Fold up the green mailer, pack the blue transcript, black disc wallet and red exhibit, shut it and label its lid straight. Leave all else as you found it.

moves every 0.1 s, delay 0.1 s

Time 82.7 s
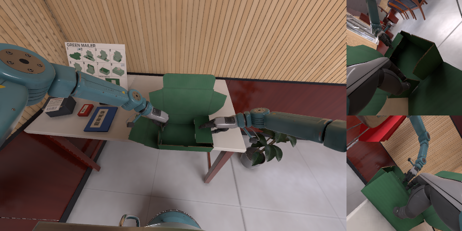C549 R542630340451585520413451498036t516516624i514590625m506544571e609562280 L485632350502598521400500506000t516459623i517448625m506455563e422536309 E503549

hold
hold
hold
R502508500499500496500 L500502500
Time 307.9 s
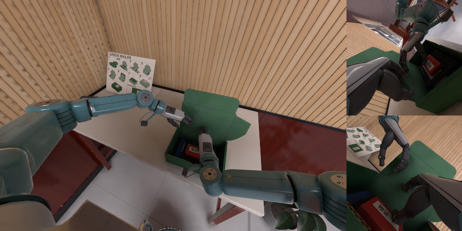C544 R533627339509576564510435575065t516508621i521588625m504589626e589576266 L512616354537592515409532527034t515478624i521429625m504430625e413566320 E522544

hold
L499501499
L494501490
L489501481e481494493
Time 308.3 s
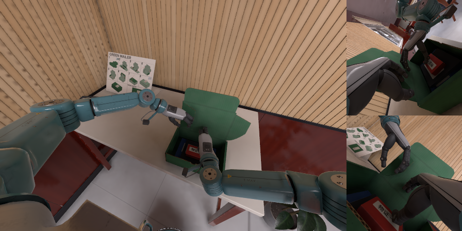C544 R533627339509576564510435576065t516508621i521588625m504589626e589576266 L512616354537592515409532527035t515478624i521429625m504428625e413566319 E522544

L486501476499500500500e478493491
L485501477498500499500e478494490
Rt499485499 L484501477497500499500
L485501480m500501500
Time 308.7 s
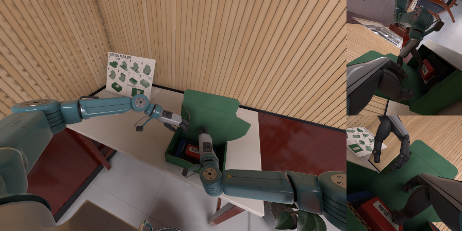C544 R533627339509576564510435575065t516508621i521588625m504589626e589576266 L507616346538591514409533526035t515478624i521429625m504427626e405564316 E522544

L491501488498500500500
hold
Lm500501499
hold
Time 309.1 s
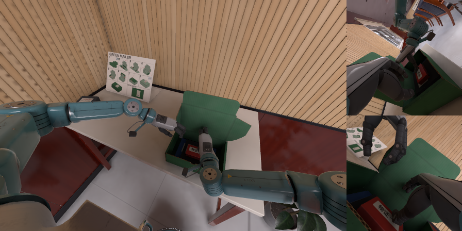C544 R533627339509576564510435575065t516508621i521588625m504589626e589576266 L502616340538592512410534525035t515478624i521429625m504428626e400563313 E522544

hold
hold
R500493491497498500500t499489501i500498500m500498500 L492493497497498502500t500502500i500497500m500497500
R501480483494496499500t499501503i500493500m500492500 L486487494493495505500t500508500i500492500m500491500
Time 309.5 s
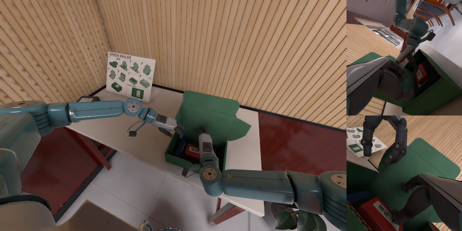C544 R533627339509576564510435575065t516508621i521588625m504589626e589576266 L502616340538592512410534525035t515478624i521429625m504429625e401563313 E522544

R504475482491493498500t499510503i500489500m500488500e524473498 L492486493493493508500t500513500i500487500m500486500
R507480484489490498500i500488500m500488500e526468496 L503488494494492511500t500514500i500486500m500486500
R510485486487488499500t500509501i500489500m500489500e527467492 L511490496495491513500t500510500
R511487486486488499500t500508500i500495500m500494500e526466490 L514490497495490514500
